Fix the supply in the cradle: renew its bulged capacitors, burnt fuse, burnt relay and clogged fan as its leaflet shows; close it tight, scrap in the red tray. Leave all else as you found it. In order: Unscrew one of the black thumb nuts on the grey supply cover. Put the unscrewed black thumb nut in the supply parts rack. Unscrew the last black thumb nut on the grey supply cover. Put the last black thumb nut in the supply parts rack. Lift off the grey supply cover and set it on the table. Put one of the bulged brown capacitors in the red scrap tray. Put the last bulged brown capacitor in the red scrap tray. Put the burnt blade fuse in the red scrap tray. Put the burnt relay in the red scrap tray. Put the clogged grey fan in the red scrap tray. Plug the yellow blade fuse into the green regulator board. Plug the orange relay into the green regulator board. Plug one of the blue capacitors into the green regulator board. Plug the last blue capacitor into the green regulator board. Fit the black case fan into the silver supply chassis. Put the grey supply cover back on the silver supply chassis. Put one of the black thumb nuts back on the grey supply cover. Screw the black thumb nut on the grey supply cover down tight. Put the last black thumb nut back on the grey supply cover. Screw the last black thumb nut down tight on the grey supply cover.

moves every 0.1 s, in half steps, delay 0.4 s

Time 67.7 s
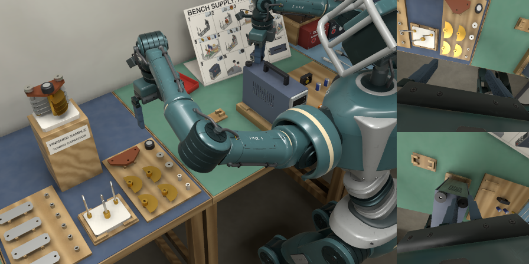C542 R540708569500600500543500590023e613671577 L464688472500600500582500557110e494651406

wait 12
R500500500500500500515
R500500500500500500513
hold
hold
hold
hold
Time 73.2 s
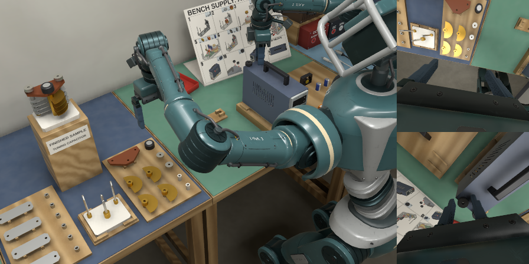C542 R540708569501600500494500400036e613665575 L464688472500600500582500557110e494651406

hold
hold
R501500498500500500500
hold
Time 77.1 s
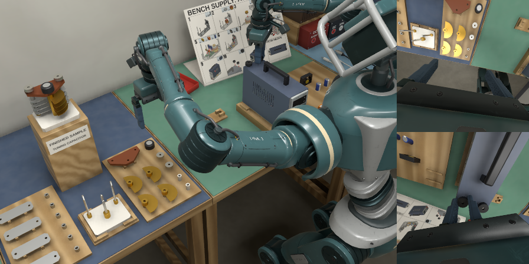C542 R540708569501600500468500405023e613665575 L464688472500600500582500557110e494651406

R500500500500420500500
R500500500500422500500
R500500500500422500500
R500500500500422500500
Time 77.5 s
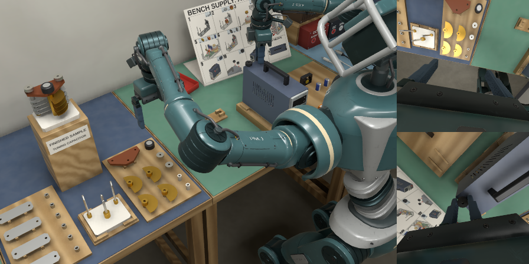C542 R540708569501600501527500404023e613667576 L464688472500600500582500557110e494651406

R500500500500422500500
R500500500500422500500
R500500500500422500500
R500500500500422500500
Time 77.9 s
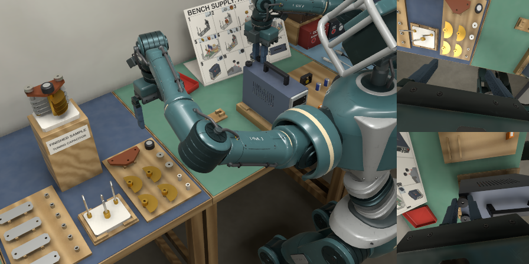C542 R540708569500600501576500435023e613668576 L464688472500600500582500557110e494651406

R500500500498422499500
R500500500498422499500
R500500500500422500500
R500500500500420500500
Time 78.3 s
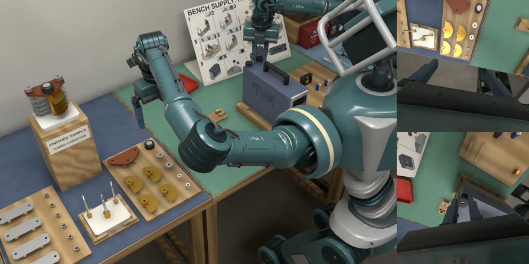C542 R540708569500600501599500489023e613670576 L464688472500600500582500557110e494651406

R500500500500420500500
R500500500500422500500
R500500500500422500500
R500500500500430500500
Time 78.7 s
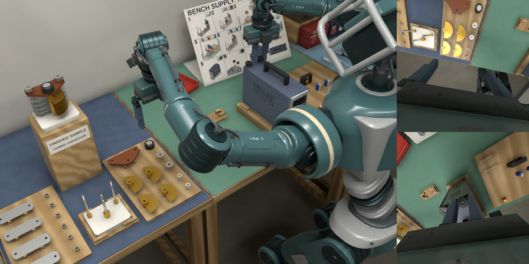C542 R540708569500600500588500548023e612671577 L464688472500600500582500557110e494651406

R500500500500458500500
hold
hold
R500500500500500500500
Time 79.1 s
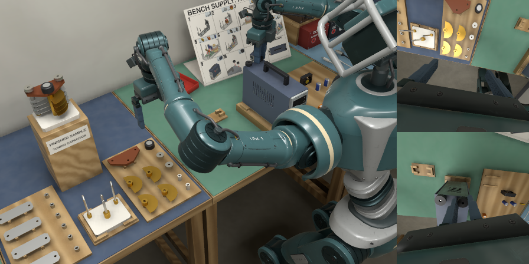C542 R540708569500600500548500588023e612673577 L464688472500600500582500557110e494651406

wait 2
R500498500e503490499
hold
R500500500
hold
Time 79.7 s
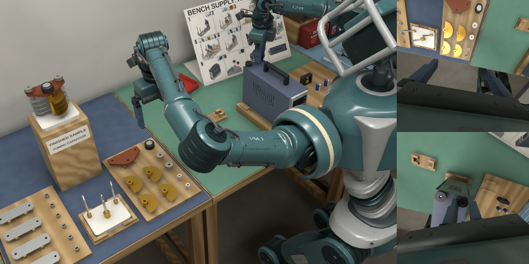C542 R540708569500600500542500591023e612673577 L464688472500600500582500557110e494651406

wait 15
R500500500500500500515
R500500500500500500513
hold
hold
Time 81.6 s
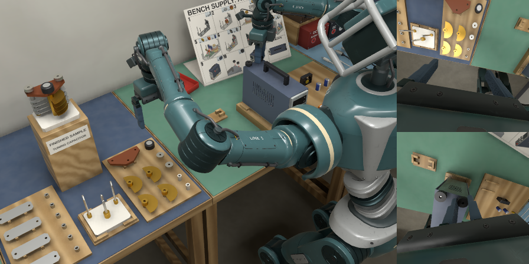C542 R540708569500600500542500591023e612672577 L464688472500600500582500557110e493651406

hold
hold
hold
hold
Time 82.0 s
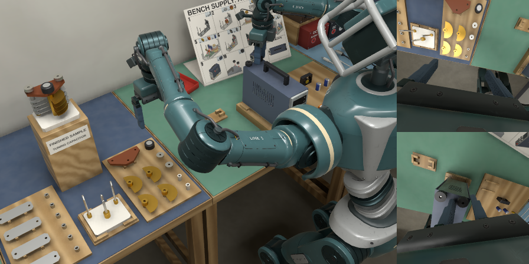C542 R540708569500600500542500591036e612672577 L464688472500600500582500557110e493651406

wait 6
R500500500500508500500
R500500500500530500500
R500500500500552500500
R500500500500560500500
R500500500500560500500
R500500500500560500500
R500500500500562500500
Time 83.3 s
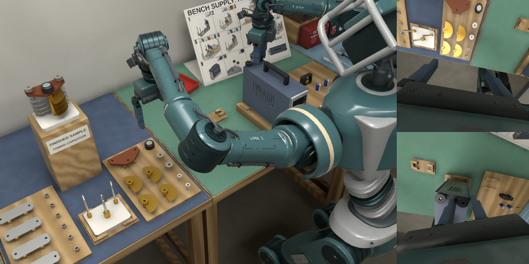C542 R540708569500600500561500579036e613671577 L464688472500600500582500557110e493651406

R500500500500562500500
R500500500500560500500
R500500500500560500500
R500500500500560500500
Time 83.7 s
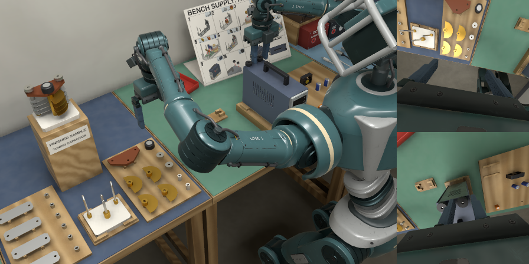C542 R540708569500600501590500543036e613670577 L464688472500600500582500557110e493651406

R500500500500560500500
R500500500500560500500
R500500500500560500500
R500500500500560500500
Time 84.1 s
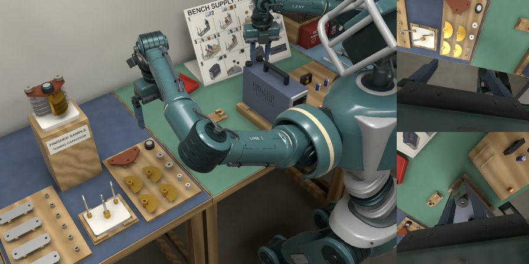C542 R540708569500600500600500498036e613670576 L464688472500600500582500557110e493651406

R500500500502560501500
R500500500502562501500
R500500500500562500500
R500500500500560500500
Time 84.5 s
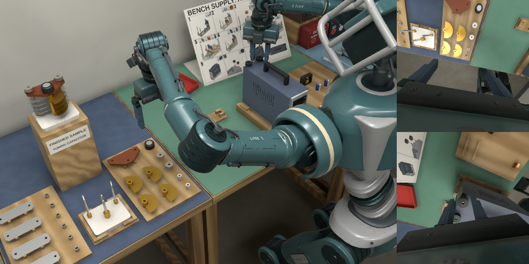C542 R540708569500600500589500454036e613669576 L464688472500600500582500557110e493651406

R501500498500560500500
R501500498500560500500
R500500500500560500500
R500500500500562500500
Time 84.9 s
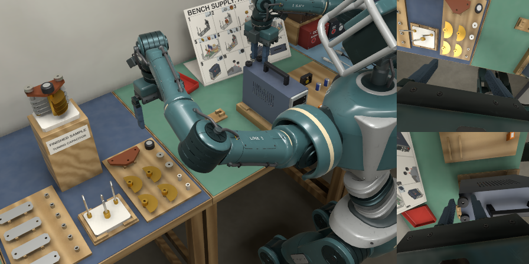C542 R540708569501600501559500419036e613668576 L464688472500600500582500557110e493651406

R500500500500562500500
R500500500500560500500
R500500500500560500500
R500500500500560500500
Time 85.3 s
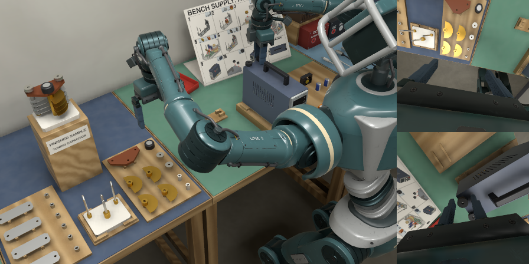C542 R540708569501600500522500402036e613667576 L464688472500600500582500557110e493651406

R500500500500552500500
R500500500500530500500
hold
hold
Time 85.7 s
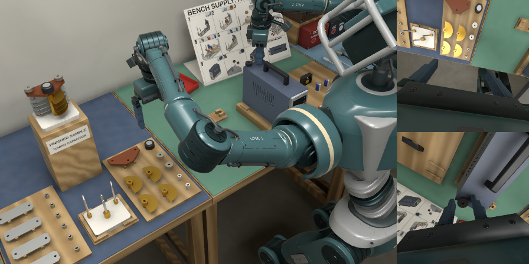C542 R540708569501600500470500405036e613666575 L464688472500600500582500557110e493651406

hold
hold
hold
R499500502
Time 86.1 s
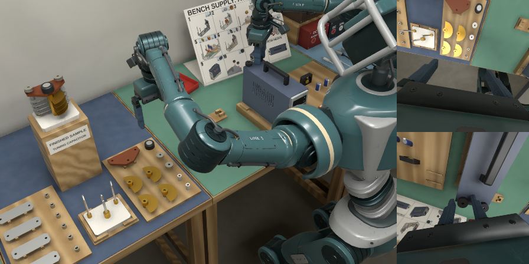C542 R540708569501600500457500409036e613665575 L464688472500600500582500557110e493651406

hold
R500500500
hold
R500500500500500500496
hold
R500500500502500501496
hold
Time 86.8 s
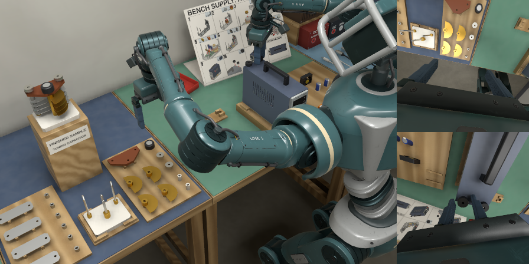C542 R540708569501600500458500409036e613665575 L464688472500600500582500557110e493651406

R500500500500500500496
hold
R500500500500500500496
hold
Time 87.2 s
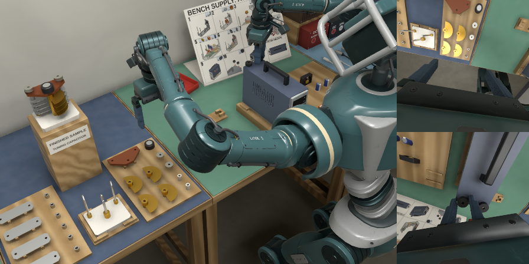C542 R540708569501600501458501409028e613665575 L464688472500600500582500557110e493651406

R500500500500500500496
R500500500500500500505
hold
hold
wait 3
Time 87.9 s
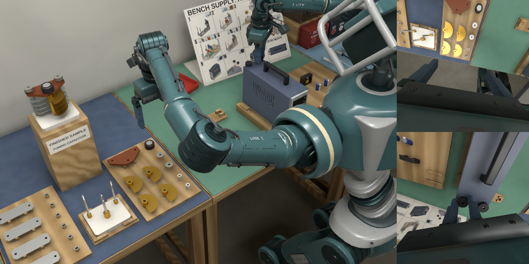C542 R540708569501600500458501409023e613665575 L464688472500600500582500557110e493651406

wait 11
R500500500500490500500
R500500500500460500500
R500500500500434500500
R500500500500424500500
R500500500500422500500
R502500501500422500500
R502500501500422500500
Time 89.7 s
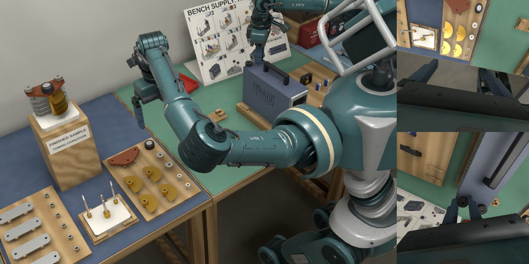C542 R540708569501600500484501401023e613666576 L464688472500600500582500557110e493651406

R502500501500422500500
R500500500500422500500
R500500500500422500500
R500500500500422500500
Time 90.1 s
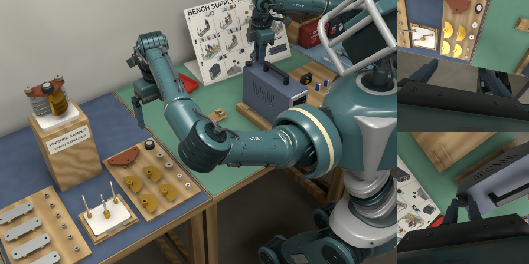C542 R540708569500600501542501409023e613668576 L464688472500600500582500557110e493651406

R500500500500422500500
R500500500500420500500
R502500501500420500500
R502500501500422500500
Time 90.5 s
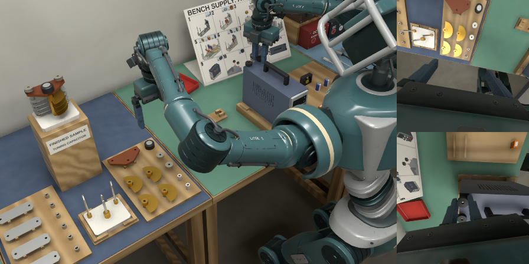C542 R540708569500600501586501449023e613670576 L464688472500600500582500557110e493651406

R500500500501422498500
R500500500501422498500
R500500500500422500500
R500500500500422500500
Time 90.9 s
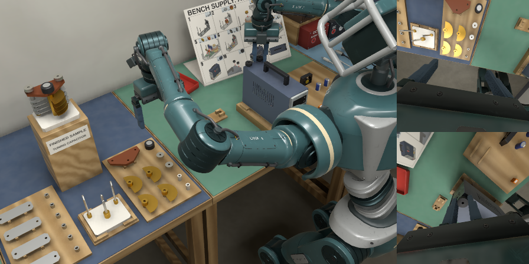C542 R540708569499600500600501506023e613671577 L464688472500600500582500557110e493651406

R500500500500422500500
R500500500500422500500
R500500500500432500500
R500500500500462500500
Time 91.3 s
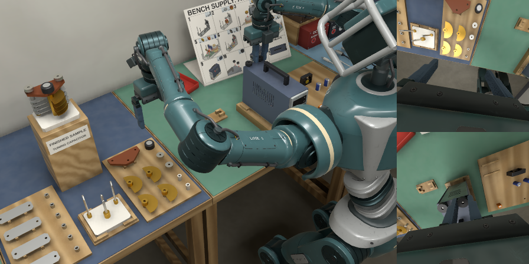C542 R540708569499600500579500561023e612672577 L464688472500600500582500557110e493651406

R500500500500488500500
hold
hold
hold
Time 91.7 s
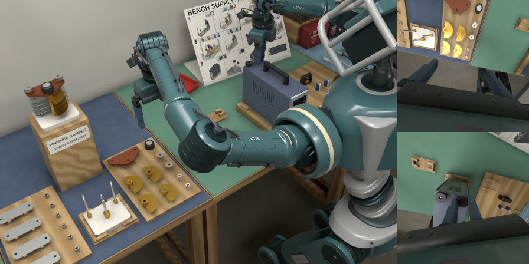C542 R540708569499600500543500590023e612673577 L464688472500600500582500557110e493651406

hold
R502498501e503492499
hold
R500500500
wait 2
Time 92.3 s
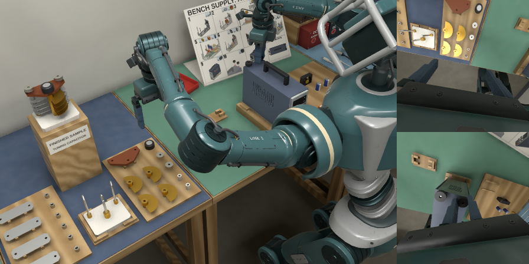C542 R540708569499600500543500591023e612673577 L464688472500600500582500557110e493651406

hold
hold
hold
hold
hold
hold
R502500501
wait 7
R500500500500500500514
hold
hold
hold
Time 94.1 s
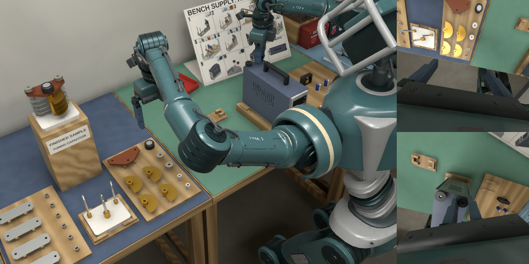C542 R540708569499600500543500590023e613672577 L464688472500600500582500557110e493651406

hold
hold
hold
hold
hold
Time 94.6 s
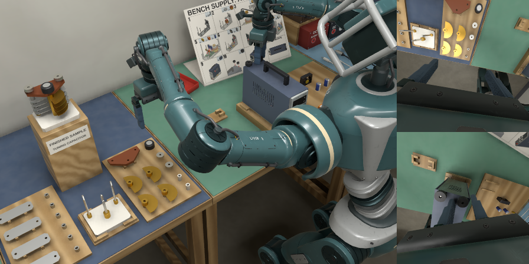C542 R540708569499600500543500590037e613672577 L464688472500600500582500557110e493651406

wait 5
R500500500500512500500
R500500500500536500500
R500500500500554500500
R500500500500560500500
R500500500500560500500
R500500500500560500500
R499500502500560500500
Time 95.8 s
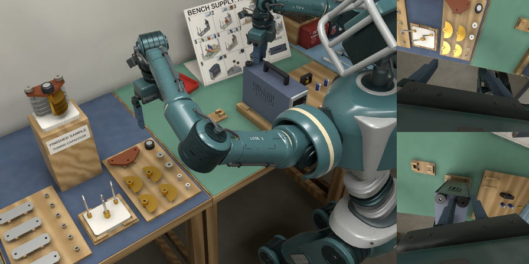C542 R540708569499600500563500578037e613672577 L464688472500600500582500557110e493651406

R499500502500562500500
R500500500500562500500
R500500500500560500500
R500500500500560500500
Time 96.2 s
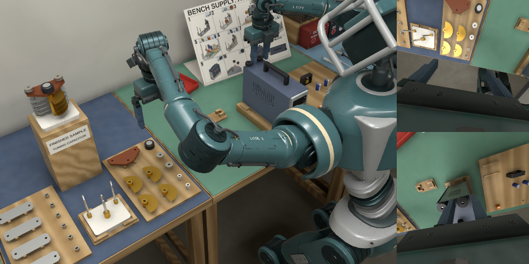C542 R540708569500600501591500542037e613671577 L464688472500600500582500557110e493651406

R500500500500560500500
R501500498502560501500
R501500498502560501500
R500500500500560500500
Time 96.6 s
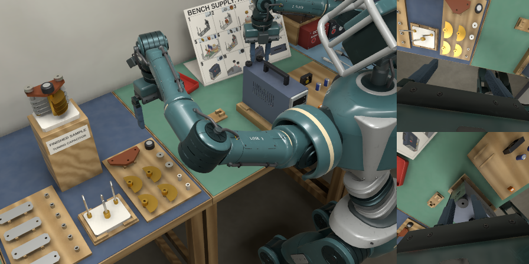C542 R540708569500600501600500496037e612670577 L464688472500600500582500557110e493651406

R499500502500562500500
R500500500500562500500
R501498498500560500500
R500498500500560500500
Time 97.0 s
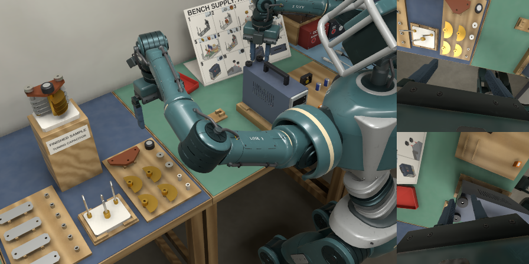C542 R540708569500600501588500452037e613670576 L464688472500600500582500557110e493651406

R500500500500560500500
R500502500500560500500
R500500500500560500500
R500500500500560500500
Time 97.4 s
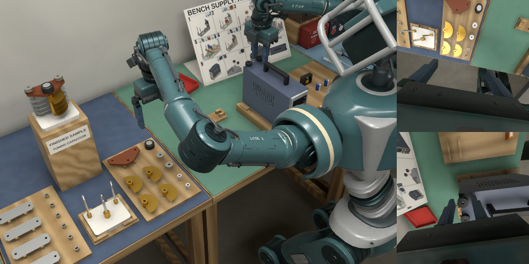C542 R540708569501600501556500417037e613668576 L464688472500600500582500557110e493651406

R498500499500560500500
R498500499502562501500
R500500500502562501500
R503500499500560500500
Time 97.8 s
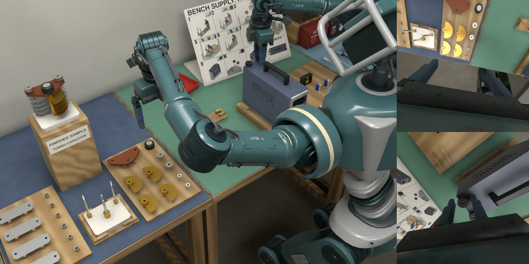C542 R540708569501600501514500401037e613668576 L464688472500600500582500557110e493651406

R501500498500548500500
R500500500500524500500
hold
hold
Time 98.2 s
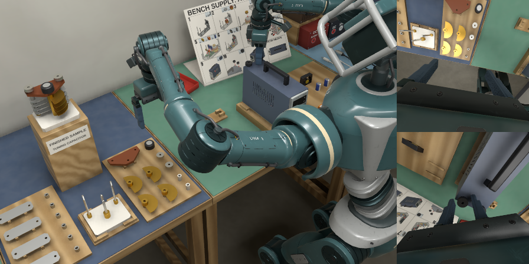C542 R540708569501600501473501404037e613667576 L464688472500600500582500557110e493651406

R500500500500500500500
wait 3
R500500500500500500496
hold
R500500500500500500496
hold
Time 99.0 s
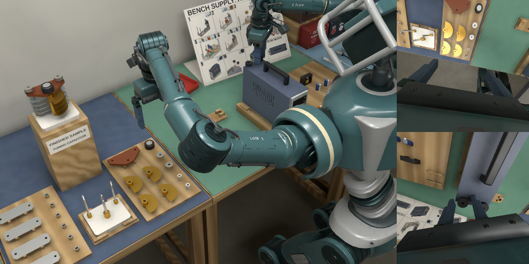C542 R540708569501600500457501410037e613666576 L464688472500600500582500557110e493651406

R500500500500500500496
hold
R500500500500500500496
hold
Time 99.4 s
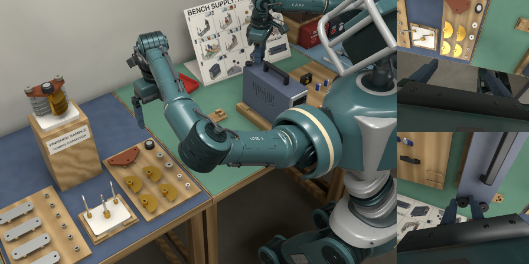C542 R540708569501600500457501410029e613666576 L464688472500600500582500557110e493651406

R500500500500500500496
hold
R500500500500500500496
hold
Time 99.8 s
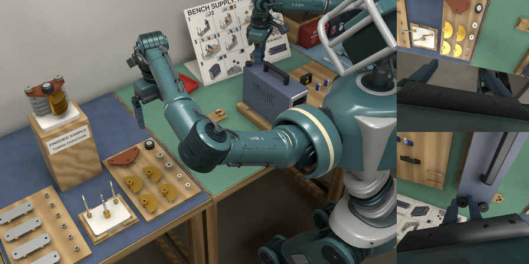C542 R540708569501600500457501410023e613666576 L464688472500600500582500557110e493651406

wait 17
R500500500500484500500
R500500500500454500500
R500500500500430500500
R500500500500422500500
R500500500500422500500
R500500500500422500500
R500500500500422500500
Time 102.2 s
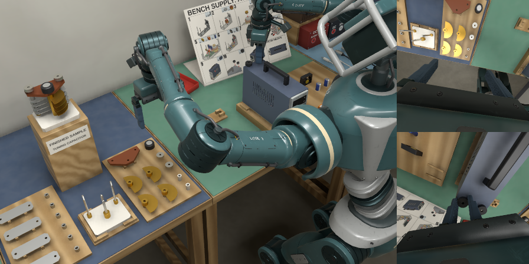C542 R540708569501600501487501401023e613667576 L464688472500600500582500557110e493651406

R500500500498422499500
R500500500498422499500
R500500500500420500500
R500500500500422500500
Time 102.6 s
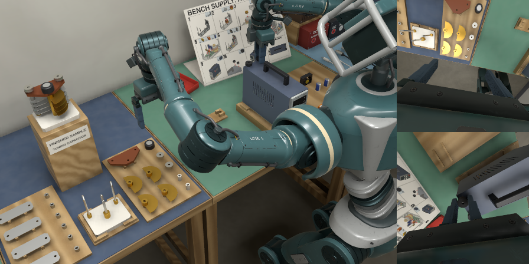C542 R540708569500600501545501411023e613669576 L464688472500600500582500557110e493651406

R500500500500422500500
R500500500500422500500
R500500500500422500500
R500500500500422500500
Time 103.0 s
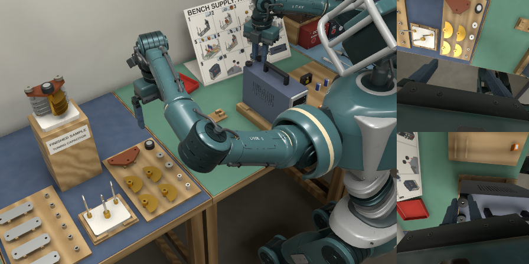C542 R540708569500600501587500451023e612670576 L464688472500600500582500557110e493651406

R500500500500420500500
R500500500500422500500
R500500500500422500500
R500500500500422500500
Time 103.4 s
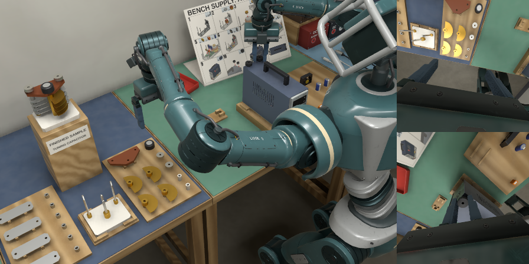C542 R540708569499600501600500509023e612672577 L464688472500600500582500557110e493651406

R500500500500422500500
R500500500500422500500
R500500500500436500500
R500500500500468500500
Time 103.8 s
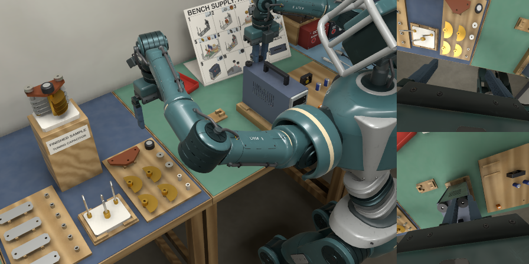C542 R540708569499600501577500564023e612673577 L464688472500600500582500557110e493651406

hold
hold
R500500500500500500500
hold
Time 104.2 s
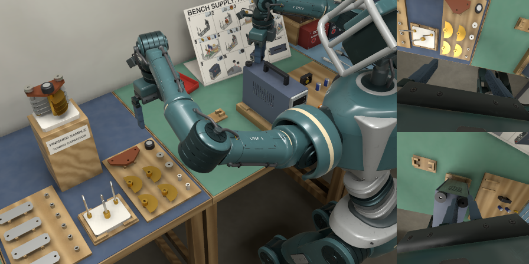C542 R540708569499600500543500590023e612674577 L464688472500600500582500557110e493651406

R500498500
R499498497e503488499
hold
R500500500e498504499
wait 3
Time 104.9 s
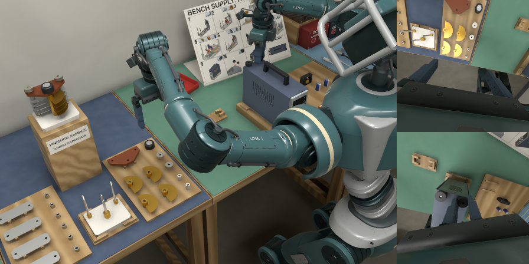C542 R540708569499600500543500590023e613672577 L464687472500600500582500557110e493651405

hold
hold
hold
hold
